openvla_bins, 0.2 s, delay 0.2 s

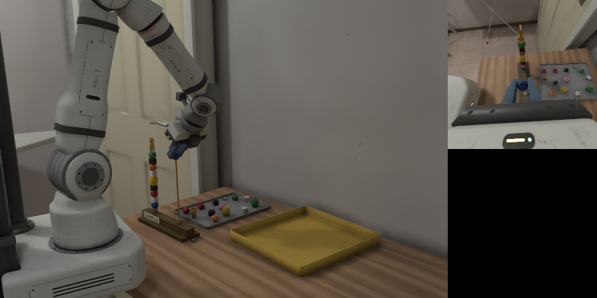R -138 11 1456, -41 62 67, 75 -18 63, 22. Base. Camera 614, -3 -97 -24

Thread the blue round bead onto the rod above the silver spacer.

129 158 136 128 128 128 43 128 128 128
